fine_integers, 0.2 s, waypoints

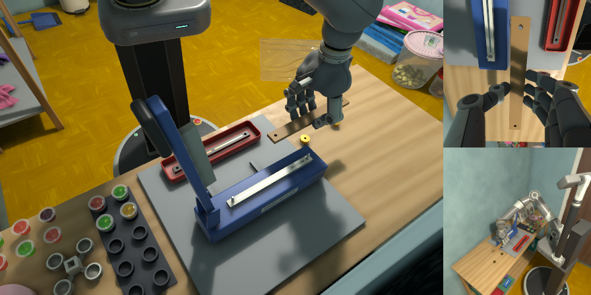R 467 346 150, -1 0 -100, -96 -28 1, 25, tips 0 -25 175, 30 23 178, 0 24 177, -30 24 177. Base. Camera 893 -7 686, -58 17 -80, 28 96 0
46740,34564,15026,25027,-18856,-106,2530,0,-2485,17499,3034,2348,17767,0,2376,17736,-3034,2386,17746,0,0,0

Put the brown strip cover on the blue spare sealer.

49124,29841,15011,24986,-18832,-107,1085,0,-1416,17144,3034,1656,17572,0,1767,17550,-3034,1774,17558,-1,0,1
